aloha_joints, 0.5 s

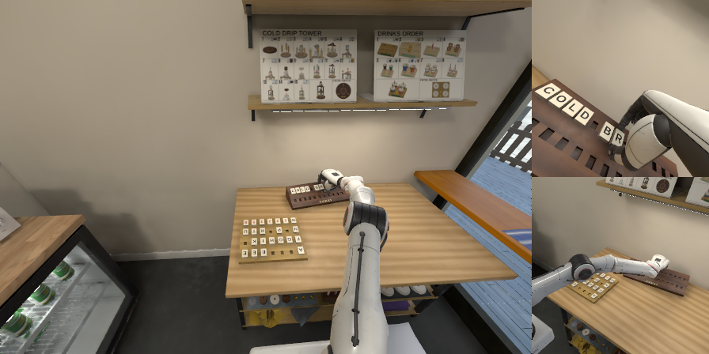R joints 27 67 48 69 38 -105, 936 -273 94, 43 7 -90, 89 15 43, 20, tips 22 39 177, 21 96 178, 9 64 89, -14 61 79, -31 59 72. Torso joints 520. Base. Camera 31 149 805, 82 -6 -57, -7 -100 0
[0.471, 1.171, 0.840, 1.198, 0.661, -1.833, 0.15, 0.022, 0.039, 0.177, 0.021, 0.096, 0.178, 0.009, 0.064, 0.089, -0.014, 0.061, 0.079, -0.031, 0.059, 0.072, 0.520, 0.000, 0.000, 0.000]

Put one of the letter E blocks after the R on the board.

[0.471, 1.171, 0.839, 1.198, 0.661, -1.834, 0.19, 0.022, 0.034, 0.177, 0.021, 0.100, 0.178, 0.009, 0.063, 0.097, -0.014, 0.059, 0.085, -0.031, 0.057, 0.077, 0.520, 0.000, 0.000, 0.000]
